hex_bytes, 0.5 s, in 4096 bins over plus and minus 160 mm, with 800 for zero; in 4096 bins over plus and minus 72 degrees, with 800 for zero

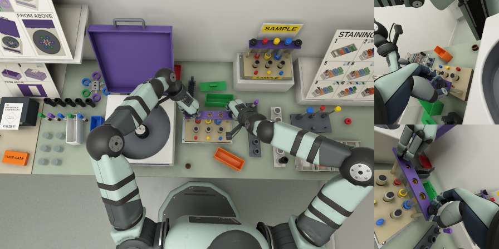R 172 895 267, 1 100 -1, -31 2 95, 19, tips 7 24 104, 21 54 105, 5 56 105, -9 36 48. L 5 895 271, 0 100 -1, -85 1 52, 18, tips 18 -23 104, 19 -55 105, 4 -53 105, -8 -35 48. Base. Camera 1036, 0 97 25, 100 0 0

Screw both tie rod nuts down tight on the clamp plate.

80A80780C8027FFD98F3F8287FC7FF7F37F67FC8037F07F580080080080881E8097FC801DA6FD47D28107FE8008008008008008007FF7EC7EC800800800
